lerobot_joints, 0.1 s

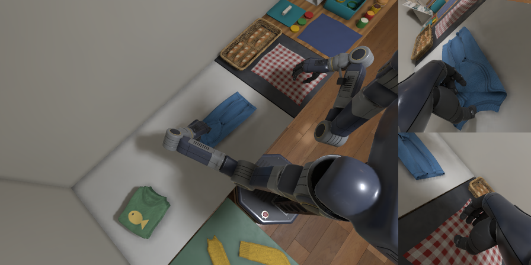R joints 93 -14 -32 126 39 -104 -69, 311 -301 118, 13 5 -99, 93 35 14, 32, tips 15 24 124, 21 70 125, 4 70 125, -13 71 122, -28 73 109. L joints 14 32 5 63 40 -108 -103, 477 200 36, -1 -11 -99, 7 99 -11, 27, tips 15 -18 124, 15 -77 125, 6 -44 74, -10 -40 66, -21 -39 60. Torso joints 653. Base. Camera 247 420 930, 27 -23 -94, -72 -69 -4
{"right_j1.pos": 93.0, "right_j2.pos": -13.7, "right_j3.pos": -31.7, "right_j4.pos": 126.3, "right_j5.pos": 38.8, "right_j6.pos": -104.1, "right_j7.pos": -69.5, "right_grip.pos": 33, "right_thumb_x.pos": 14.8, "right_thumb_y.pos": 23.7, "right_thumb_z.pos": 124.3, "right_index_x.pos": 21.2, "right_index_y.pos": 70.5, "right_index_z.pos": 125.3, "right_middle_x.pos": 3.9, "right_middle_y.pos": 70.4, "right_middle_z.pos": 125.3, "right_ring_x.pos": -12.5, "right_ring_y.pos": 70.7, "right_ring_z.pos": 121.7, "right_little_x.pos": -27.8, "right_little_y.pos": 72.8, "right_little_z.pos": 109.4, "left_j1.pos": 13.8, "left_j2.pos": 31.7, "left_j3.pos": 4.7, "left_j4.pos": 62.8, "left_j5.pos": 39.8, "left_j6.pos": -108.3, "left_j7.pos": -103.3, "left_grip.pos": 28, "left_thumb_x.pos": 14.9, "left_thumb_y.pos": -18.3, "left_thumb_z.pos": 124.3, "left_index_x.pos": 15.1, "left_index_y.pos": -76.6, "left_index_z.pos": 125.4, "left_middle_x.pos": 5.8, "left_middle_y.pos": -43.6, "left_middle_z.pos": 74.4, "left_ring_x.pos": -9.9, "left_ring_y.pos": -40.0, "left_ring_z.pos": 66.2, "left_little_x.pos": -21.3, "left_little_y.pos": -39.3, "left_little_z.pos": 60.0, "t1.pos": 652.5, "forward.pos": 0.0, "left.pos": 0.0, "turn_left.pos": 0.0}

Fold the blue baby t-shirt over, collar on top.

{"right_j1.pos": 93.0, "right_j2.pos": -13.7, "right_j3.pos": -31.7, "right_j4.pos": 126.3, "right_j5.pos": 38.8, "right_j6.pos": -104.1, "right_j7.pos": -69.5, "right_grip.pos": 33, "right_thumb_x.pos": 14.8, "right_thumb_y.pos": 23.5, "right_thumb_z.pos": 124.3, "right_index_x.pos": 21.2, "right_index_y.pos": 70.5, "right_index_z.pos": 125.3, "right_middle_x.pos": 3.9, "right_middle_y.pos": 70.8, "right_middle_z.pos": 125.3, "right_ring_x.pos": -12.5, "right_ring_y.pos": 70.8, "right_ring_z.pos": 121.7, "right_little_x.pos": -27.7, "right_little_y.pos": 73.0, "right_little_z.pos": 109.4, "left_j1.pos": 13.7, "left_j2.pos": 31.5, "left_j3.pos": 4.5, "left_j4.pos": 62.7, "left_j5.pos": 39.6, "left_j6.pos": -107.8, "left_j7.pos": -103.4, "left_grip.pos": 23, "left_thumb_x.pos": 15.4, "left_thumb_y.pos": -20.4, "left_thumb_z.pos": 124.3, "left_index_x.pos": 15.2, "left_index_y.pos": -71.5, "left_index_z.pos": 125.3, "left_middle_x.pos": 6.8, "left_middle_y.pos": -43.6, "left_middle_z.pos": 74.5, "left_ring_x.pos": -10.0, "left_ring_y.pos": -40.1, "left_ring_z.pos": 66.1, "left_little_x.pos": -21.2, "left_little_y.pos": -39.3, "left_little_z.pos": 59.0, "t1.pos": 652.5, "forward.pos": -0.1, "left.pos": 0.0, "turn_left.pos": 0.0}
